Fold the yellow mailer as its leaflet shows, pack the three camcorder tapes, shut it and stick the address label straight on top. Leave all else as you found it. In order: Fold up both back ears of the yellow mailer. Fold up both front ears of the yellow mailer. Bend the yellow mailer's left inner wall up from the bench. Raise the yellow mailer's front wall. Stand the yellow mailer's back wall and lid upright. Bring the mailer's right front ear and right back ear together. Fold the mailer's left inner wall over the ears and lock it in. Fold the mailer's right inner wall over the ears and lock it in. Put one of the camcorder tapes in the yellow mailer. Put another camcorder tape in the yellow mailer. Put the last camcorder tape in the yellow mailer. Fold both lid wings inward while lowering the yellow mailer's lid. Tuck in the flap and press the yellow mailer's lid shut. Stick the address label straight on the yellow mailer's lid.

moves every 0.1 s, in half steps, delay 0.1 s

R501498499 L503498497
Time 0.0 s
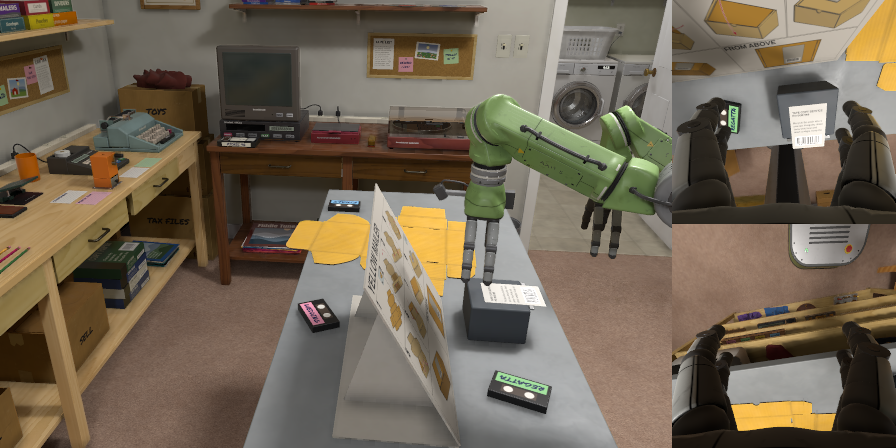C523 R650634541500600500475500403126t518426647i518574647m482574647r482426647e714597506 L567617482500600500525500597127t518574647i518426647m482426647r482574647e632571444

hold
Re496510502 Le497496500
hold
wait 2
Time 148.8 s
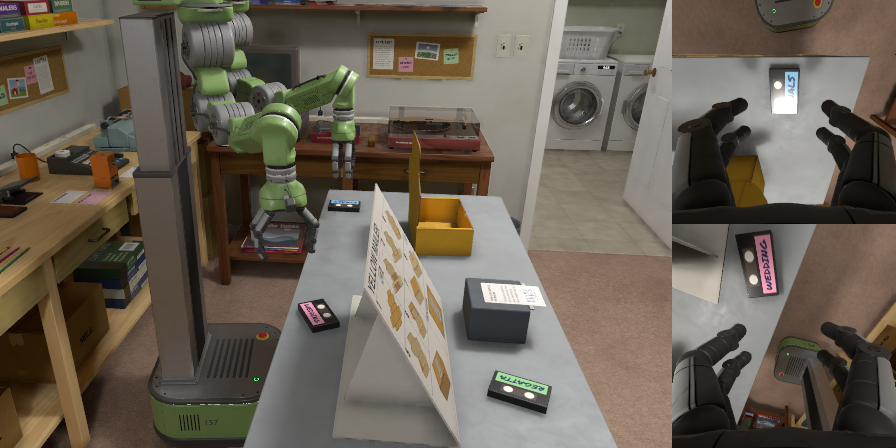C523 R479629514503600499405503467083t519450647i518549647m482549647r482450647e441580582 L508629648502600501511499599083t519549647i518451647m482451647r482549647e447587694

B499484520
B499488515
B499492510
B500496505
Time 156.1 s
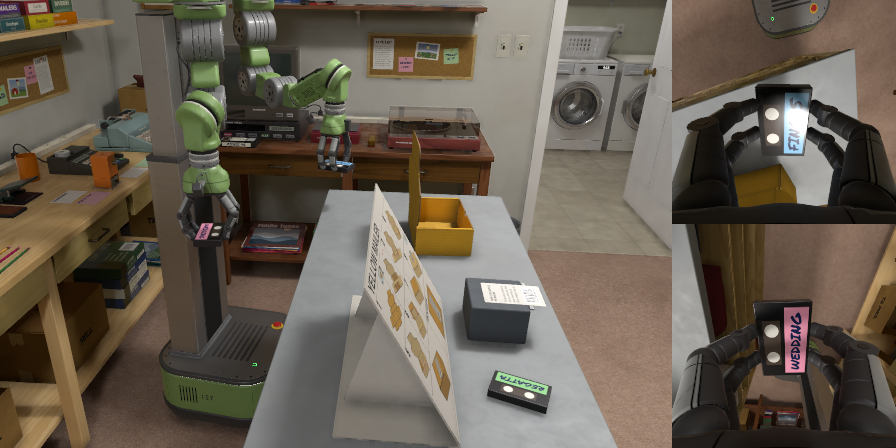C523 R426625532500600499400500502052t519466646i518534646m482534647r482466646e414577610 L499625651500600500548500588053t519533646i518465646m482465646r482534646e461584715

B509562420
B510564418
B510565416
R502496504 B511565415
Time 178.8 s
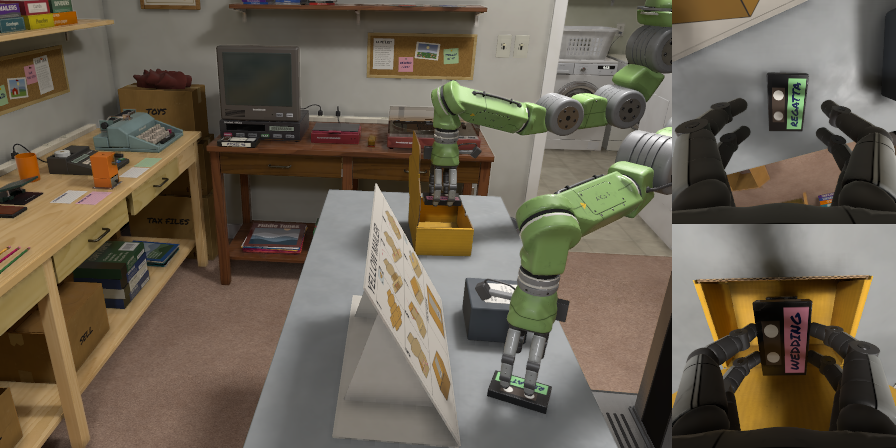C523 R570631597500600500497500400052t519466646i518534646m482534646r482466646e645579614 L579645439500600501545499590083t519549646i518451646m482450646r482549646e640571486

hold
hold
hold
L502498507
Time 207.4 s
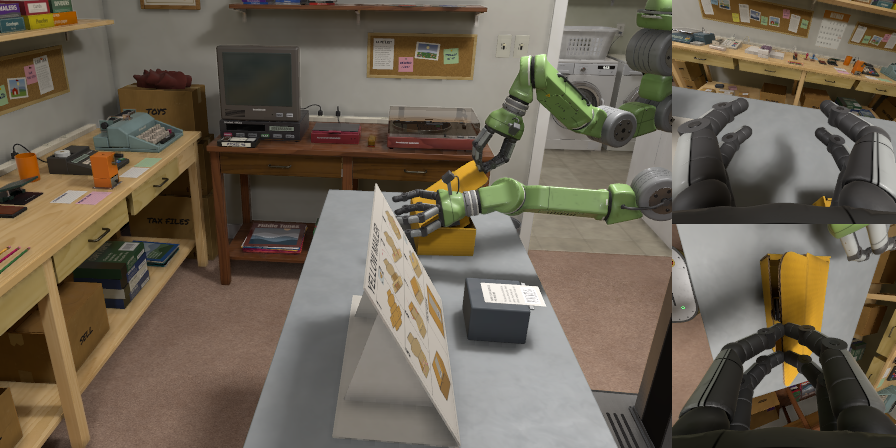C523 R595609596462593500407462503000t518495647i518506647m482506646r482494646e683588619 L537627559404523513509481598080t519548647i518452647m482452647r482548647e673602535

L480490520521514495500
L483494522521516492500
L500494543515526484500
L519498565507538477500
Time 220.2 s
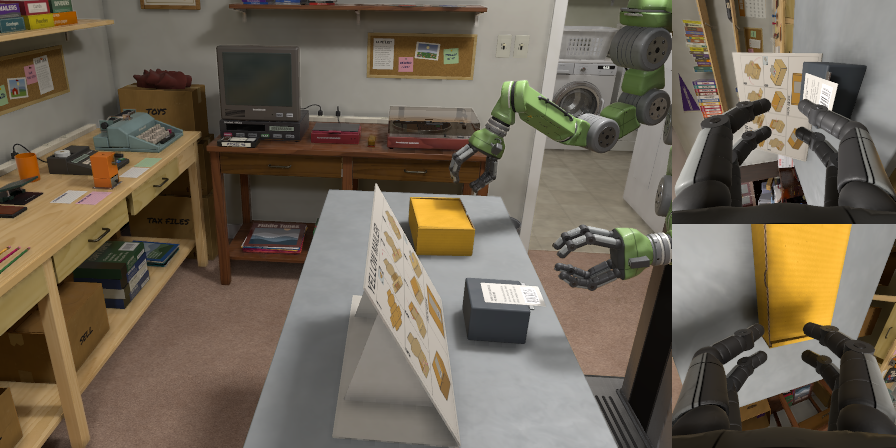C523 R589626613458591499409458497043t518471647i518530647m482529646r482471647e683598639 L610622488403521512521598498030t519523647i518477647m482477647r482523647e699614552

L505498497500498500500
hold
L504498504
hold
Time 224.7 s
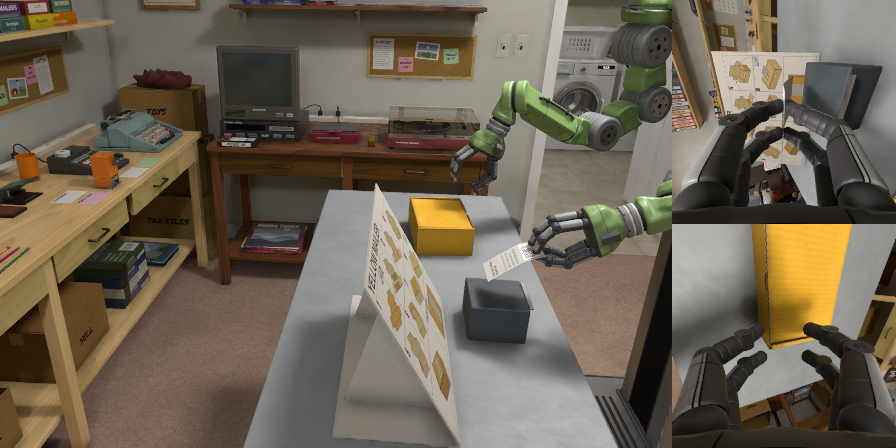C523 R589626613458591499409458497043t518471647i518530647m482529646r482471647e683597639 L597616490409541511540591495000t519505645i518494646m482493646r482505646e696609545

hold
L503500503
hold
L502498504
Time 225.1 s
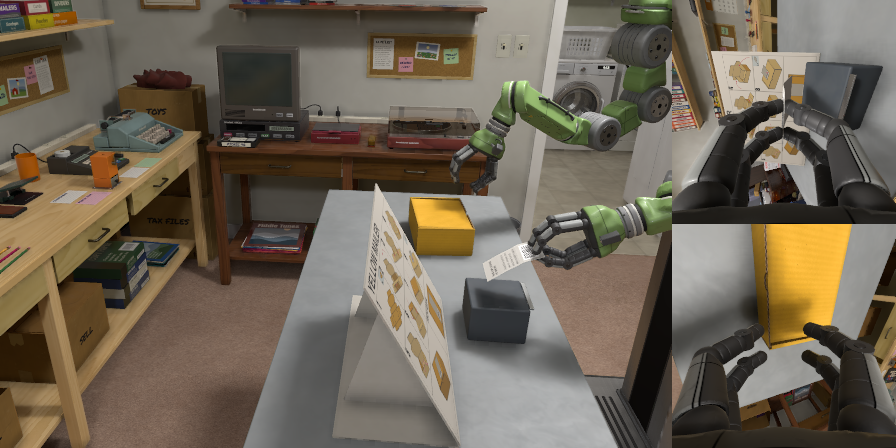C523 R589626613458591499409458497043t518471647i518530647m482529646r482471647e683597639 L597617490409540511540591496000t519505645i518494646m482493646r482505646e696609546

hold
hold
hold
R486494498492518500500t500505500i500495500m500495500r500505500 L491496522498508496500
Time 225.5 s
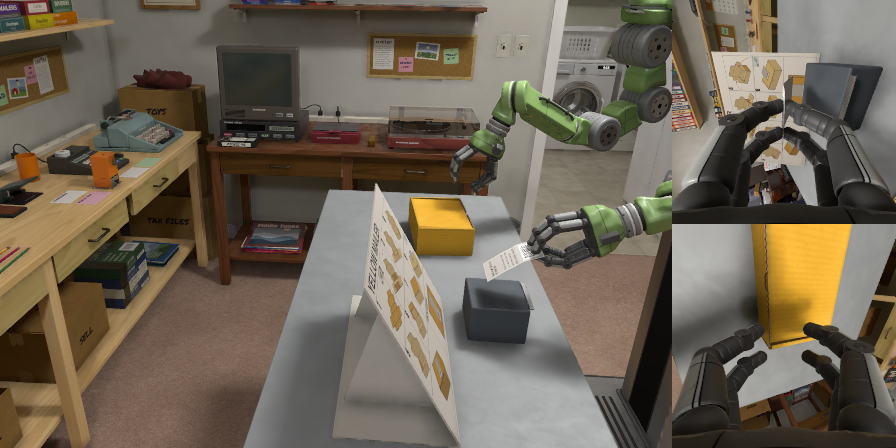C523 R589626613458591499409458497043t518471647i518530647m482529646r482471647e683597639 L597616490409540511540591495000t519505645i518494646m482493646r482505646e696609546

R467490495482540500500 L478490545498516490500
R449486492474558499500t500505500i500495500r500505500 L461486567498522485500
R437484489469570499500t500503499i500496499m500496499r500504499 L449484584496526480500
R433482488465576501500t500509497i500487496m500487496r500513496 L443484594496526478500
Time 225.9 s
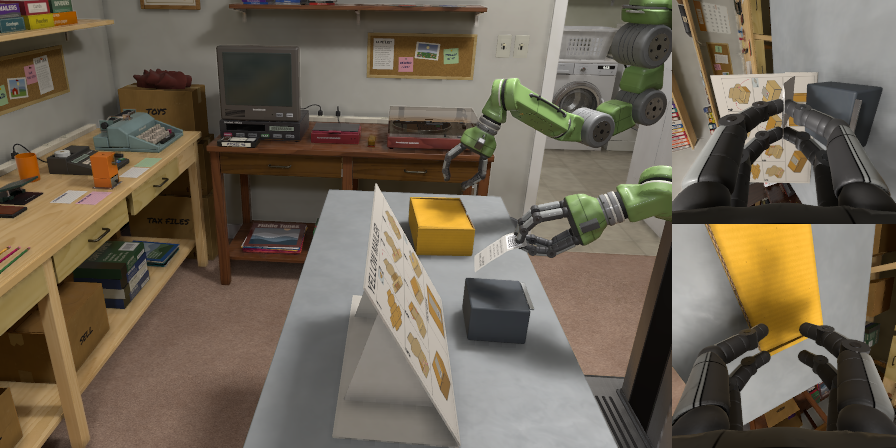C523 R577623611458591500419463546031t518477646i518524646m482524646r482477646e674592636 L588614506418552525550585485000t519505645i518494646m482493646r482505646e692606543

R434480489466576502500t500502499i500497499m500497499r500503499 L442484595495522479500
R436478491466576502500t500506499i500492498m500492498r500509498 L439484595496516480500
R436480491466576502500t500496502i500505502m500506502r500494502 L436484596495508482500
R434480489466576502500i500505502m500505502r500495502 L435486597493496483500
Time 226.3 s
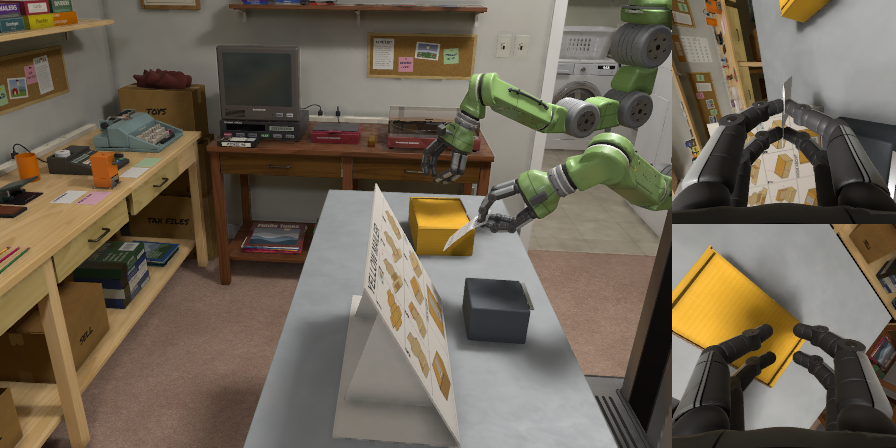C523 R564620608458591501453478585019t518482645i518517645m482517644r482483645e661584632 L576612524428563530559578478000t519505645i518494646m482493646r482505646e683602540

R436480488466574502500 L436486598495486485500
R446484492470564503500 L442490598497474489500
R460488494476550503500 L449492599498464493500
R480490498487528502500 L467494600499460499500
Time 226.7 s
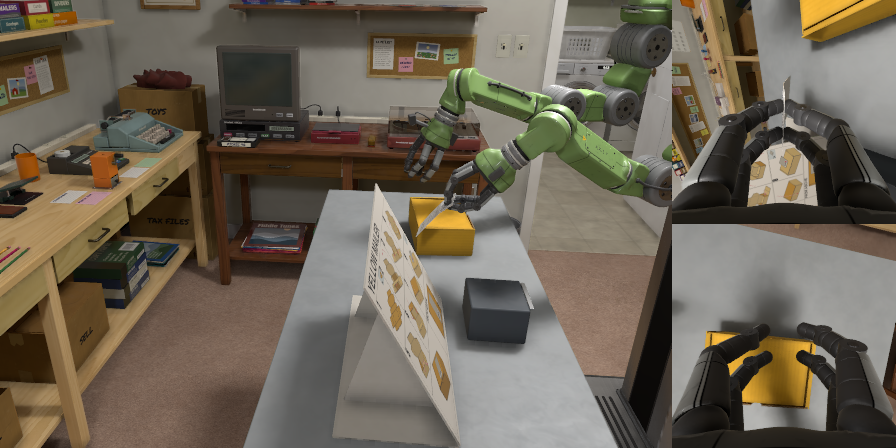C523 R551617606458591501501499600029t518478647i518523646m482523646r482477647e651575629 L561611547430571513570571489000t519505645i518494646m482493646r482505646e675599545

L484496599499460504500
R504498501 L507502597499464513500
L527510596500472521500
L543516592497482527500
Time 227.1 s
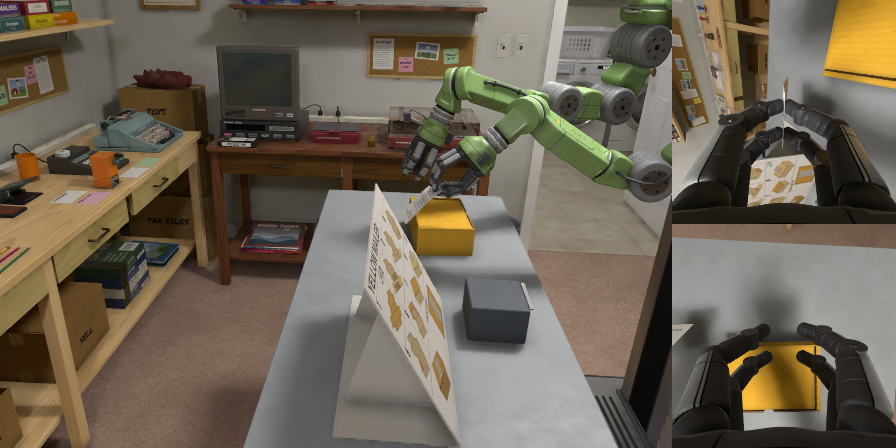C523 R551616606458591501502499600029t518478647i518523646m482523646r482477647e650574629 L563612567422563494563578505000t519505645i518494646m482493646r482505646e679602553

L552520592497492530500
L556524590497500527500
L556526590497506524500i500518490m500517492
L550528591498510520500
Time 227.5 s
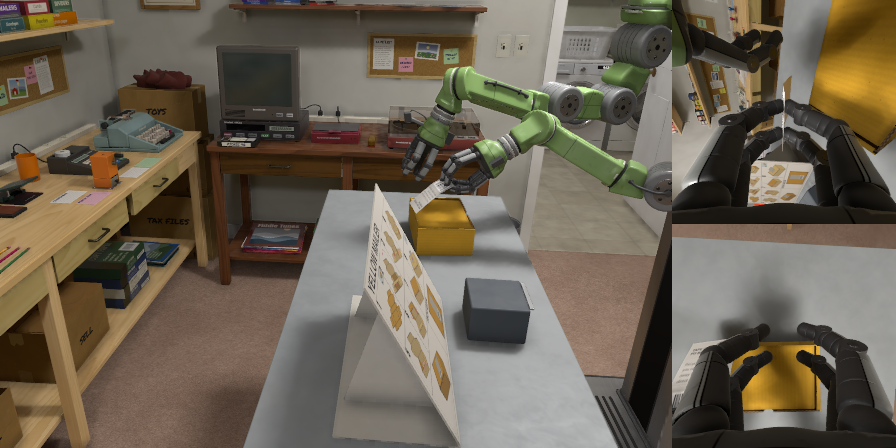C523 R551616606458591501502499600029t518478647i518523646m482523646r482477647e650574629 L573616584413548493548587504000t519505645i518494646m482493646r482505646e692608552

L545528588499514516500
L537522573499514510500
L527518554500512506500
L514508529500508503500
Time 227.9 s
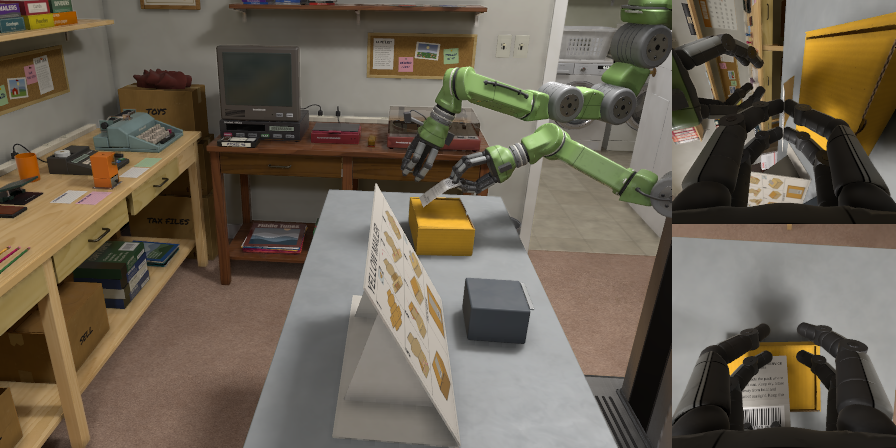C523 R551616606458591501502499600029t518478647i518523646m482523646r482477647e650574629 L581621601409541502541591499000t519505645i518494646m482493646r482505646e696610551

L506502511
hold
hold
L501498499
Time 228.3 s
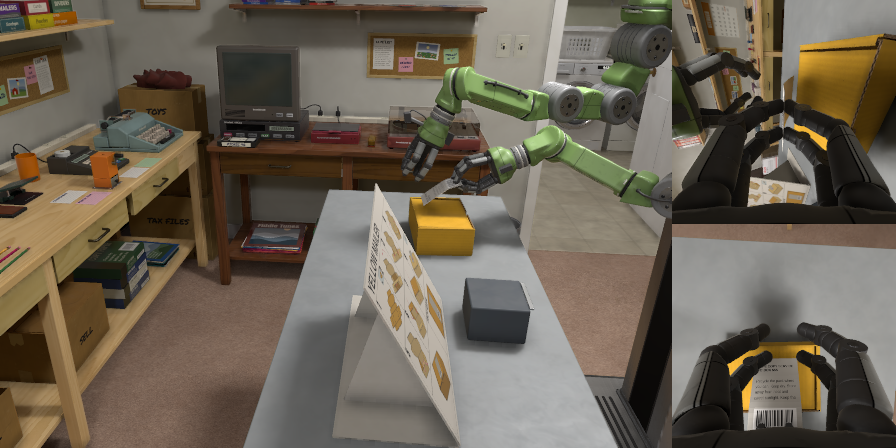C523 R551616606458591501502499600029t518478647i518523646m482523646r482477647e650574629 L581621602409541502541591499000t519505645i518494646m482493646r482505646e696611551

hold
hold
L501498499
hold
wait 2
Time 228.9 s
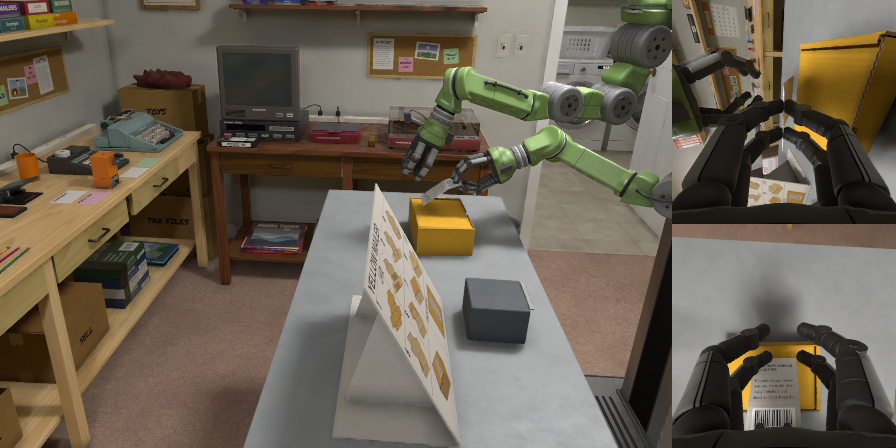C523 R551616606458591501502499600029t518478647i518523646m482523646r482477647e650574629 L581621601409541502541591499000t519505645i518494646m482493646r482505646e696611550

R519518493498502490500 L500522497500498506500
R537538485497502476500 L500542494499498510500
R541546481498500469500 L501538496499500507500
R536542481498500469500 L501522499
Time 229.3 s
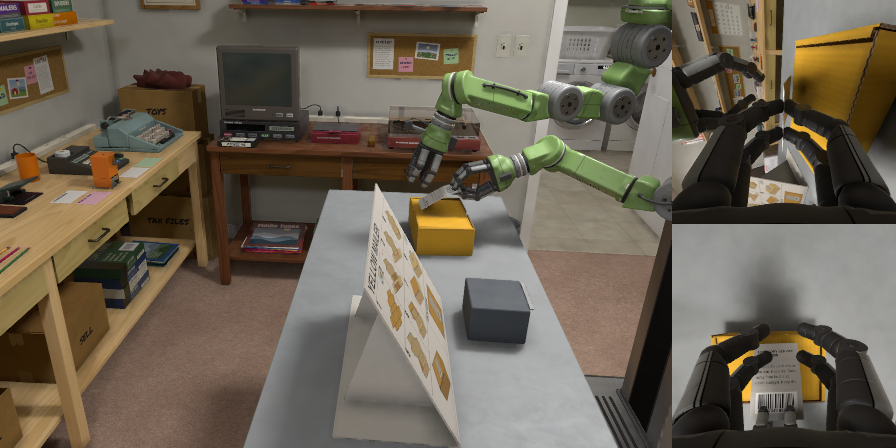C523 R557623603471596501503500600029t518478647i518523646m482523646r482477647e648572627 L581627601407537502537593499000t519505645i518494646m482493646r482505646e697612549

R529540486500500467500e464478489 L503518497501500487500
R525538490500500467500e457480488 L504520498498500472500e495492503
R521536495498500472500e457486491 L504522501499500465500
R518538500497500476500e464494495 L500520503498500466500
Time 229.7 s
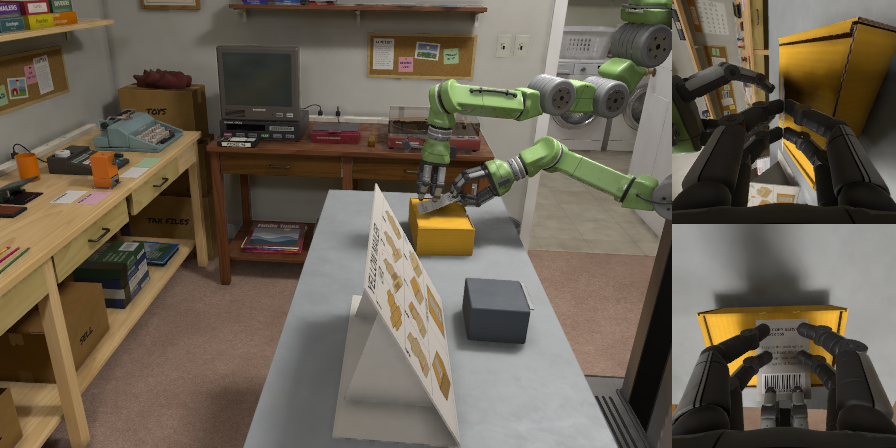C523 R563633601496600500503500600029t518477647i518523646m482523646r482477647e641569625 L581633600416554501554584499000t519505645i518494646m482493646r482505646e695611551

R511534502499500486500e477508498 L497510503500500479500e480490514
R507530501 L497502503500500492500
R506522500
R504520501 L503492500t500492497i500514493m500513494r500487494
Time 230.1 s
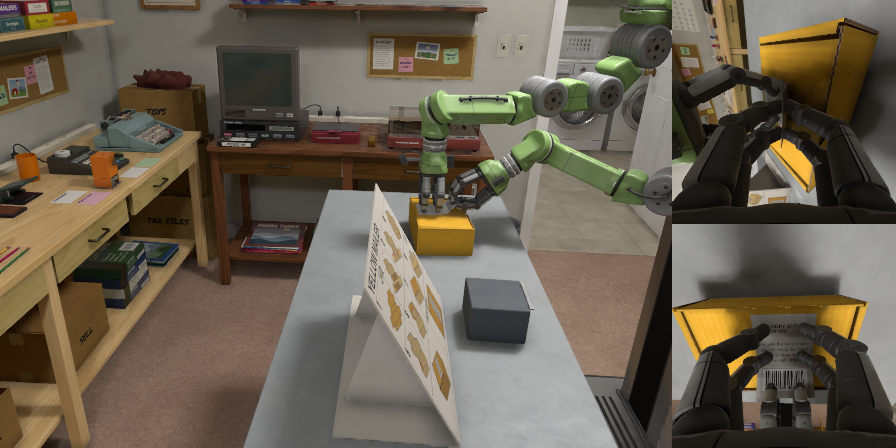C523 R564638601500600500503500600029t518477647i518523646m482523646r482478646e638570625 L581635600420559501559580498000t519505645i518494646m482494646r482505646e692609553

R504520501r500498501 Lt500497499i500505498m500505498r500495498
Lt500501500i500499500m500499500r500500499
Rm500501501 Li500499500m500499500r500501500
Lt500501499i500498499m500498499r500501499
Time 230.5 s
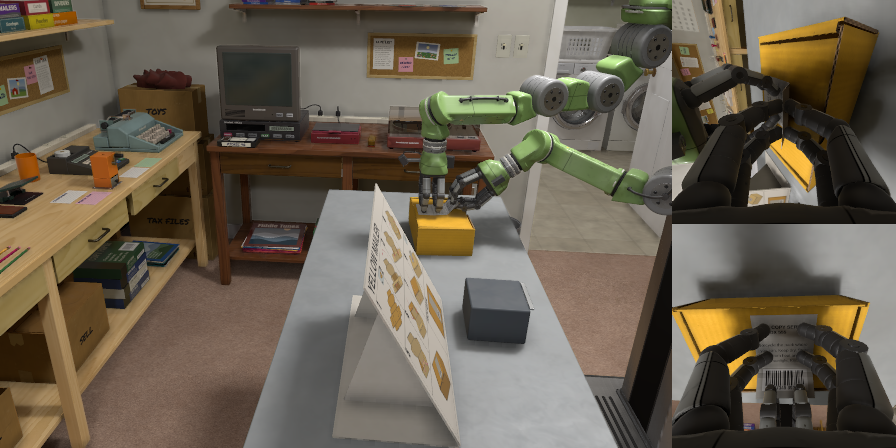C523 R564638601500600500503500600029t518477646i518523646m482523646r482478646e637570625 L581634600419559501559581498000t519508647i518493646m482493646r482508647e692609554

Rm500501502 Lt500501499i500497500m500497500r500501499
Rt500499500r500497502 Lt500503499i500495500m500495500r500504499
Lt500504500i500495501m500495501r500504499
Lt500504499r500504498
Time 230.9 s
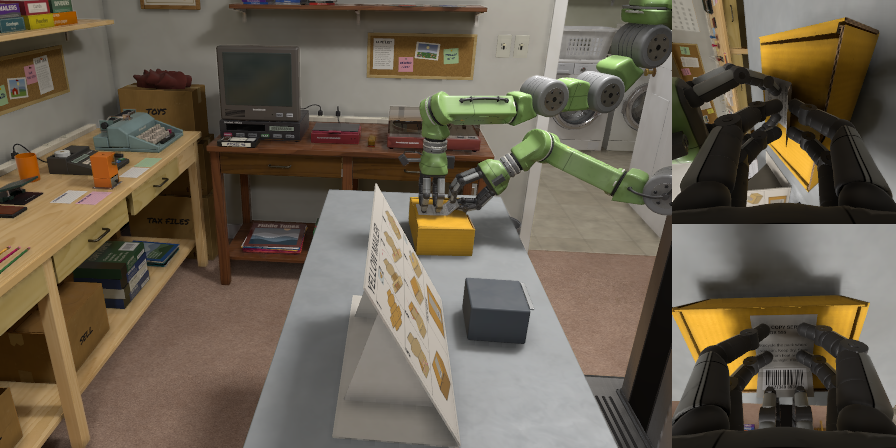C523 R564638601500600500503500600029t518477646i518523646m482522646r482478646e637570625 L581634600419559501559581498009t519513647i518489646m482489646r482514647e692609554

Ri500501501
Rr500496501 Li500498500
Rm500502501 Lm500499500r500498499
Rt500499501i500501502 Lt500498499i500504498m500505498r500495498
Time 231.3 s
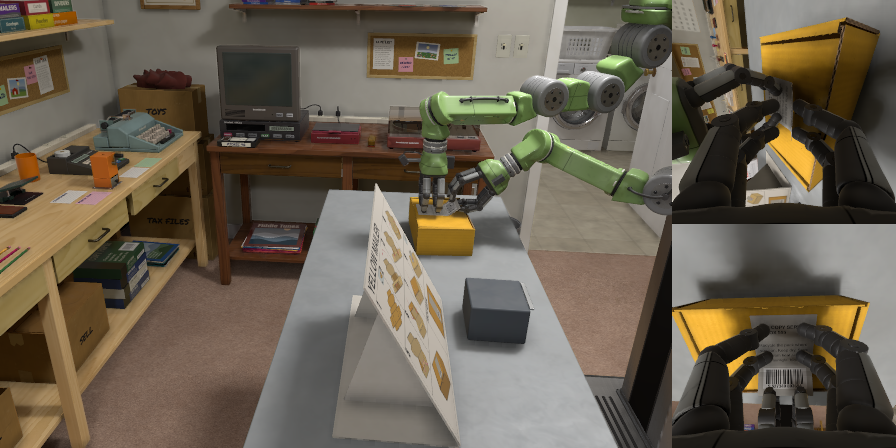C523 R564638601500600500503500600029t518477646i518523646m482522647r482478647e637570625 L581634600419559501559581498014t519516646i518486646m482487647r482517646e692609554

Rm500503501 Lt500492497i500512496m500512495r500488496
Rr500496501 Lt500487496i500518493m500518492r500482493
Rr500496501 Lt500490497i500512495m500512495r500486495
L499488501500500508500t500501500i500497501m500498501r500499499
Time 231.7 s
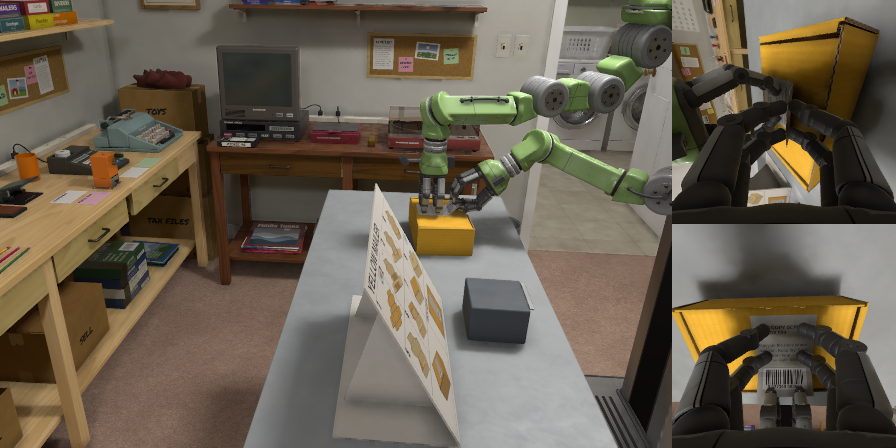C523 R564638601499600500503500600029t518477647i518522646m482522647r482477647e638570625 L580634600419559501559581498000t519511645i518497643m482497643r482511645e692609554

Ri500502501 L496484502501500517500t500505501i500492503m500493503r500504501
Rm500503501 L496480502501500523500r500504501
L496480502502500528500
Rm500504501 L499478501502502528500
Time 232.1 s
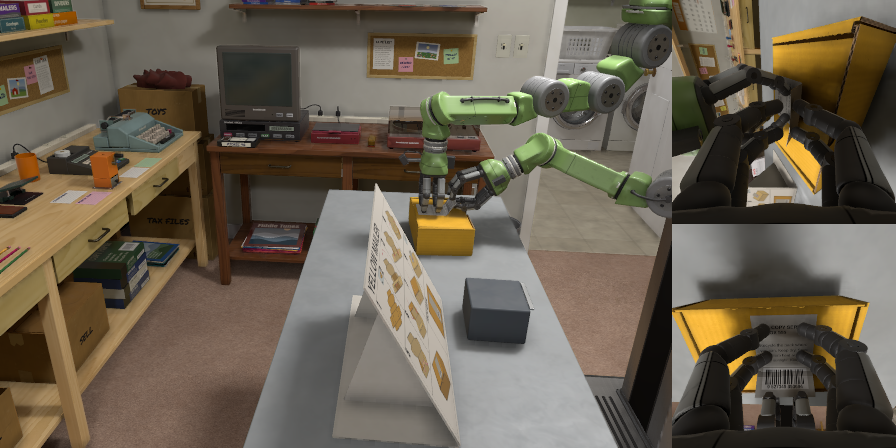C523 R564638601499600500503500600029t518477647i518523646m482522647r482477647e638570625 L579631600410544501544590499014t519519647i518490646m482491645r482519648e694611552

L504476501501502525500t500497499i500499500
L513468501500500518500t500494498r500495498
Rt501499500 L524462500501500511500t500491497m500499500r500492497
Ri500502502 L541456502t500487496r500487495
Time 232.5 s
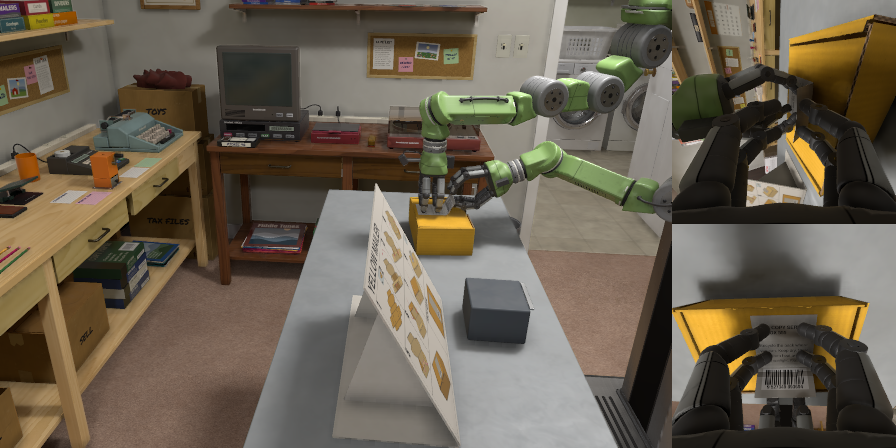C523 R564638601500600500503500600030t518477647i518523647m482523646r482477646e637570625 L581628600407536502536593498021t519526649i518489645m482490645r482527650e698613549

Rm500504502 L554456503t500484495r500483494
L543464503t499488496i500501500m500502500r500485495
Rt499500500i500499499m500504503 Lt499488496i500506498m500507498r500482494
Rr500495503 Lr500484495
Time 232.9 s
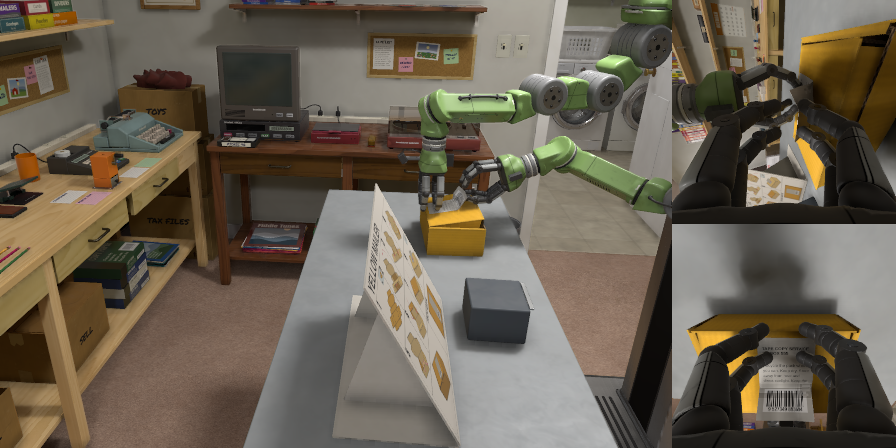C523 R564636600500600500502500600031t519477647i518524648m482522645r482478645e637569625 L587624600406535502535594499015t519522648i518492645m482493645r482524649e701612546

Rm500505504 Li500506498
Rr500494504 L503486503500500503500i500502499
R511528502m500506504 L499494501501500514500t500492498i500499501m500499501r500488496
R516530503 L492502500501500523500t500493498i500497502m500498502r500489497
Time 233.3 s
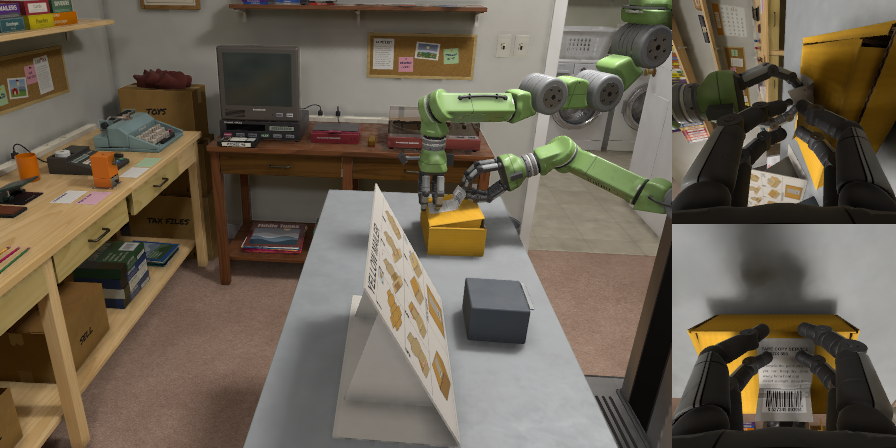C523 R564636600500600499503501600031t518477647i518523647m482521646r482478646e637569625 L587624600405532502532595499008t518519647i518495644m482496644r482521648e701613546

R520530502m500507504 L489500501500500527500t500496498m500497501r500492497
R523528502m500508503r500494503 L489490501500500530500t500496498i500494501m500492501
R523526502 L492482500502502528500i500494501r500496499
Rm500509503 L493476502501502523500t500491498i500493501m500491502r500501501
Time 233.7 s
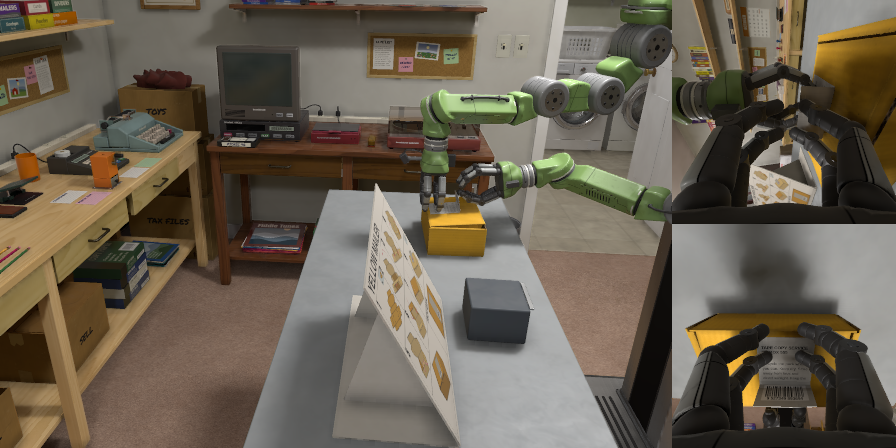C523 R566638601500600499503501600031t518477647i518523647m482522647r482476648e639571625 L584622600401513502513599500012t519517646i518490645m482490645r482514646e702616545

L497482500501500514500t500498500i500495501
Rm500507502 L499488501500500508500t500501501
Rr500496501 Lm500499500
R506520503
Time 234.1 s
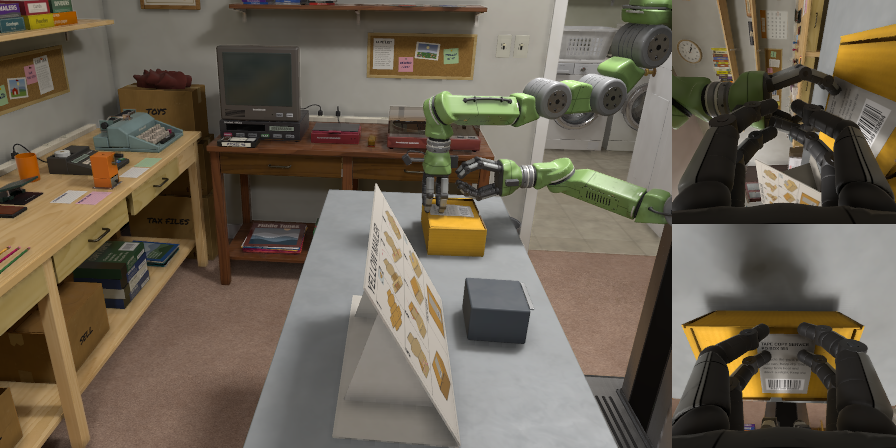C523 R566638600500600500503500600031t518477647i518523647m482525648r482476648e639571625 L583619600400505503505600500015t519515647i518485646m482485647r482515647e702616545

Rm500505501
R500500500
Rm500504501r500497500
Rr500498500
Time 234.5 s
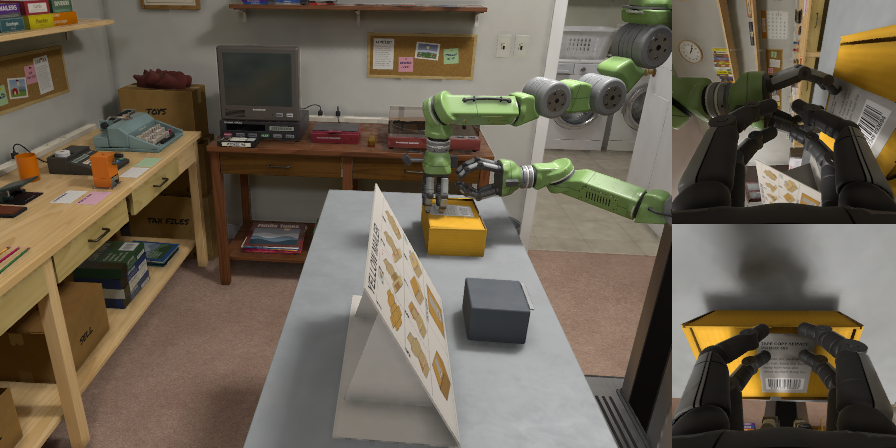C523 R566637600500600500503500600031t518477647i518523647m482527648r482474648e639571625 L583620600400506503506600500015t519516647i518485646m482485647r482515647e702616545

Rm500498499r500501499
Rm500497499r500502499
Rr500503499
R506508503m500497499r500503499 L501494501
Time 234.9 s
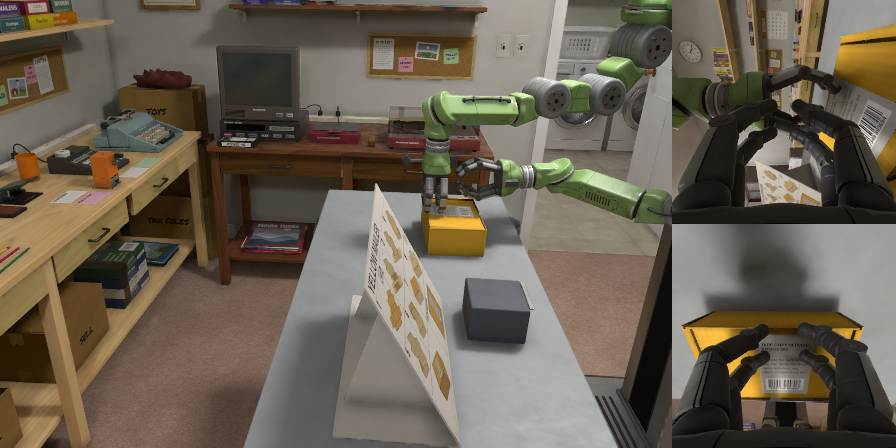C523 R566638600500600500503500600031t518477647i518523647m482526647r482475647e639571625 L583620600400506503506600500015t519516647i518485646m482485647r482515647e702616545

R507518504 L501488501500498503500
R510520504499498501500m500498500 L500490500
R509520502t500501500m500497500 L500496500
R507520504500500497500
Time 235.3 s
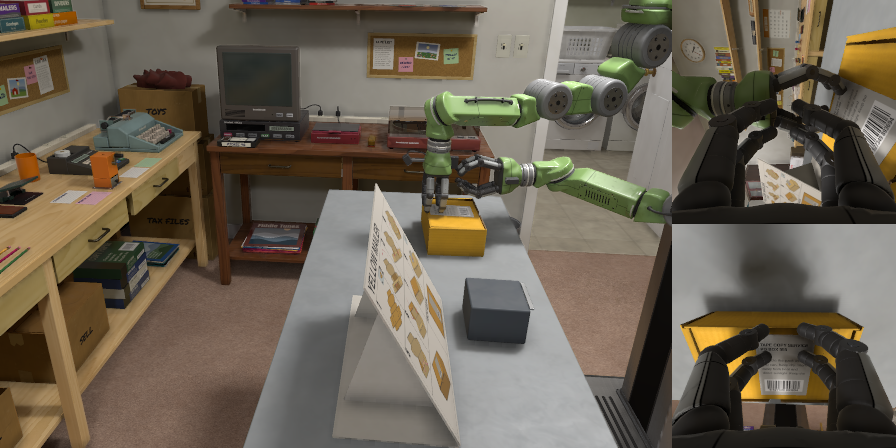C523 R566638601498600500502500600030t518477647i518522646m482524646r482476646e640572625 L583618600400504502504600500015t519516647i518485646m482485647r482515647e701616546

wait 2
R507520501t501501500
Rm500497501r500502501
L499502501
hold
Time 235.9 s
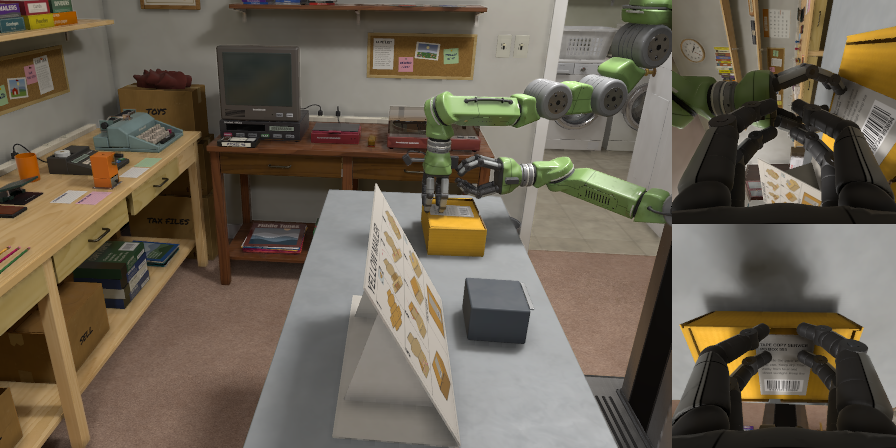C523 R566638601498600500502500600029t519477647i518522646m482524646r482477647e640572625 L583618600400504502504600500015t519516647i518485646m482485647r482515647e701616546

hold
hold
R507508504500504500500t499500500i500502501m500496500 L540498485500502492500
R512496505500508500500 L577496467499504483500
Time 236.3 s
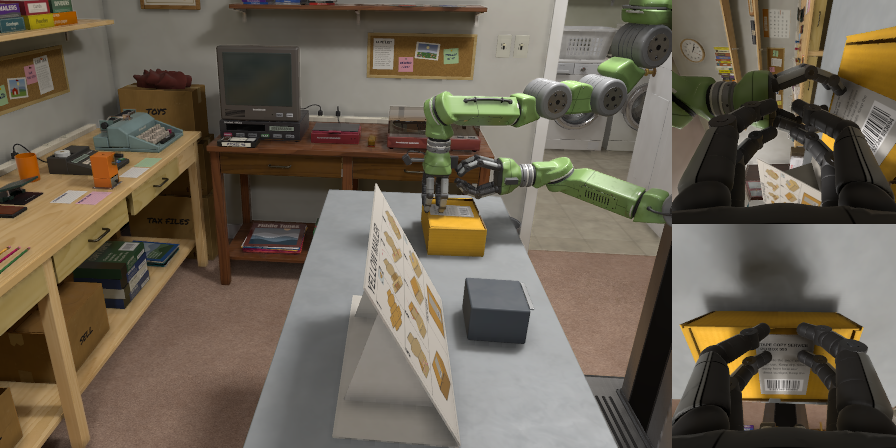C523 R566638601499600500503500600029t519477647i518522646m482523647r482476647e640572625 L586618599400507502507600500015t519516647i518485646m482485647r482515647e703616543

R520486505500508500500r500502500 L582492442497506479500
R531478501m500501500 L565488421497506476500
R551480497i500500499m500502500r500499499 L539488403497504476500
R568490496i500499499 L514490397499504477500e581470505
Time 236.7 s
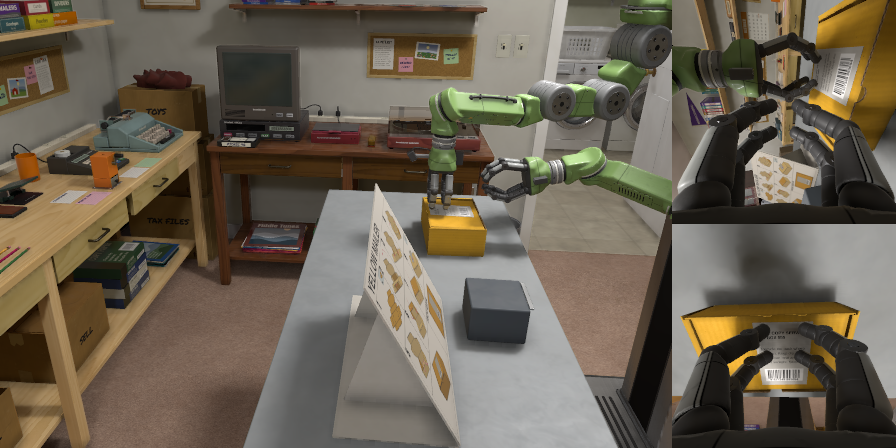C523 R574634600499600500506500600030t518477647i518524647m482522647r482478647e647574626 L599617580404527507526596497015t519516647i518485646m482485647r482515647e720608531

R571502499m500502500 L503490409498504482500e563486532
R561512501m500501500 L499490432496504486500e539496540
R540522501 L497496465e516500527
R518528500 L499500489500500497500e502502510
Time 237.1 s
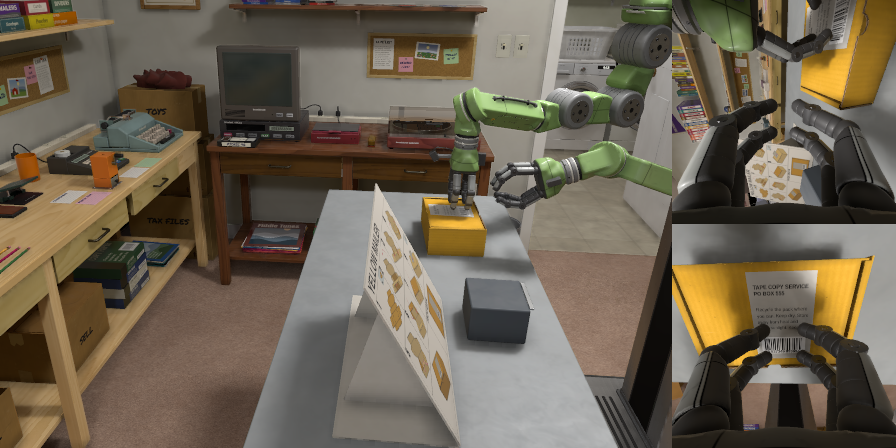C523 R585638600499600500506500600030t518477647i518523646m482523647r482477646e657580628 L599616568407534508534594495015t519516647i518485646m482485647r482515647e730606538

R506522500
R503516500
Ri500500501
Rt501499500
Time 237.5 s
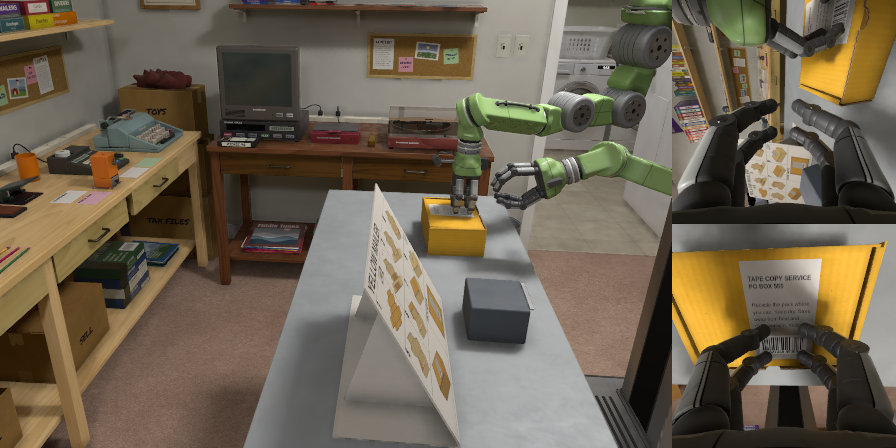C523 R585638600498600500506500600030t518478646i518524646m482523646r482477646e658581628 L599616568407535508534594496015t519516647i518485646m482485647r482515647e730606538

Ri500499501
hold
R504512501 Lt500503500i500497500m500497500r500503500
R504496501t500499501 L499496501t500508500i500491500m500491500r500509500
R504476501500500503500 L499492501t500512500i500488500m500488500r500512500
R503444503499500516500i500500501 Lm500490500
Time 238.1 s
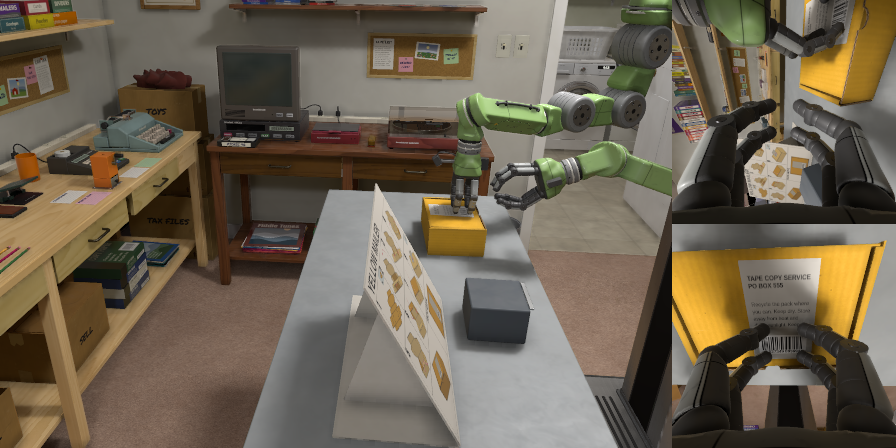C523 R586638600498600500507500600030t519477647i518523647m482523647r482477646e659580628 L599616568407535508535594496025t519521647i518480646m482480647r482520647e729606538

R506422508500500530500e544508510 Li500494500e500498500
R508418524502500534500i500500499 L507496501
R507426544502500534500i500500499
R503436559502500534500
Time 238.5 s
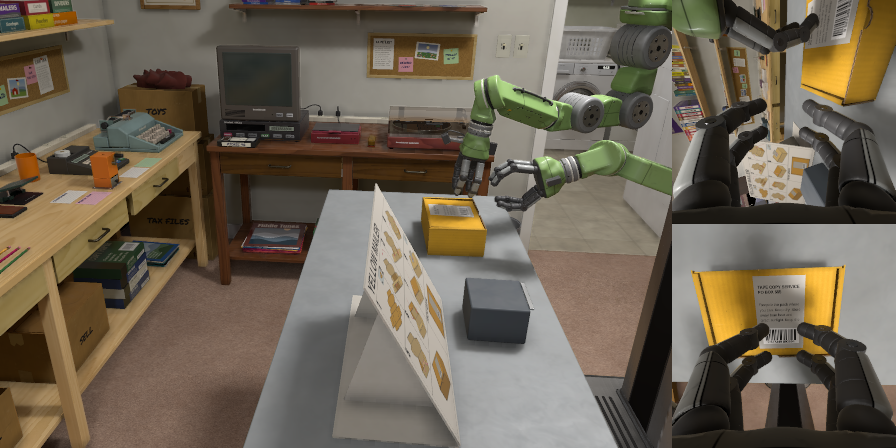C523 R586622603477597501506501600030t519476647i518522647m482523647r482477646e670583632 L599615568407535508534594496040t519528647i518472646m482472647r482527647e730606538

R501446565502500534500
R500456557503500530500
R503466545504500522500
R501480525502500513500
